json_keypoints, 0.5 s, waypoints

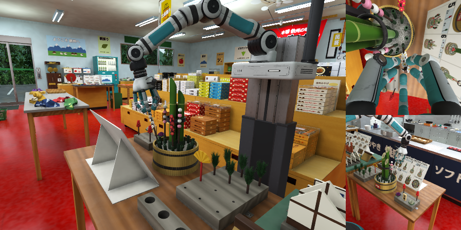R 649 -192 1025, -20 13 -97, 59 -78 -22, 31, tips 0 -23 146, 22 -7 146, 14 19 146, -14 19 146, -22 -7 146. Base. Camera 1084 580 1190, -58 -78 -22, -80 59 2
{"arm": {"points": [672.7, -207.8, 1141.7, 633.8, -172.3, 1030.8, 663.8, -212.0, 1019.4], "thumb": [0.0, -23.1, 146.4], "index": [22.0, -7.3, 146.4], "middle": [14.0, 19.4, 146.2], "ring": [-13.8, 19.0, 146.4], "little": [-21.6, -7.0, 146.1]}, "base": [0.0, 0.0, 0.000]}

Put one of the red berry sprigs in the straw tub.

{"arm": {"points": [651.1, -254.0, 1171.6, 612.2, -218.6, 1060.8, 642.0, -258.0, 1049.4], "thumb": [0.0, -23.4, 146.9], "index": [22.5, -7.6, 146.2], "middle": [14.3, 20.1, 145.7], "ring": [-14.1, 19.3, 146.3], "little": [-21.1, -7.2, 145.7]}, "base": [0.0, -0.2, 0.000]}
